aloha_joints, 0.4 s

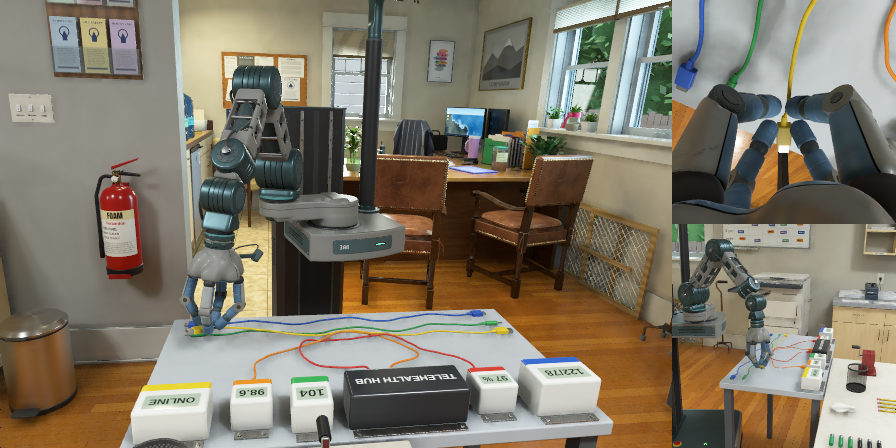R joints 91 -59 31 113 5 29 -11, 378 -398 64, 6 -13 -99, 91 -40 11, 20, tips 0 -17 156, 15 0 155, 0 22 158, -22 0 158. Torso joints 575. Base. Camera 1267 -503 509, -89 37 -26, 38 92 3
[1.589, -1.029, 0.544, 1.969, 0.087, 0.504, -0.187, 0.13, 0.000, -0.017, 0.156, 0.015, 0.000, 0.155, 0.000, 0.022, 0.158, -0.022, 0.000, 0.158, 0.575, 0.000, 0.000, 0.000]

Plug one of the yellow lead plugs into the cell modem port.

[1.614, -1.069, 0.516, 1.997, 0.099, 0.431, -0.468, 0.00, 0.000, -0.010, 0.153, 0.006, 0.000, 0.150, 0.000, 0.004, 0.150, -0.004, 0.000, 0.150, 0.575, 0.000, 0.000, 0.000]
